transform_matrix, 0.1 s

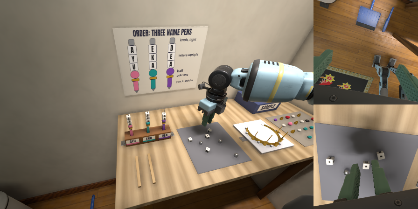R 534 -361 79, 0 0 -100, 26 -97 -1, 21. L 489 381 245, 0 0 -100, 0 -100 0, 110. Base. Head -18 36. Camera 222 -27 464, 77 -25 -59, -31 -95 0
right matrix: 0.966 0.257 -0.004 0.534 0.257 -0.966 0.004 -0.361 -0.002 -0.005 -1.000 0.079; gripper: 0.021
left matrix: 1.000 0.001 0.002 0.489 0.001 -1.000 0.000 0.381 0.002 0.000 -1.000 0.245; gripper: 0.110
base: 0.000 0.000 0.000
head: -0.315 0.629

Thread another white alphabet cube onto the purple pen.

right matrix: 0.957 0.291 -0.004 0.534 0.291 -0.957 0.004 -0.389 -0.002 -0.005 -1.000 0.059
left matrix: 1.000 0.001 0.001 0.489 0.001 -1.000 0.000 0.381 0.001 0.000 -1.000 0.245
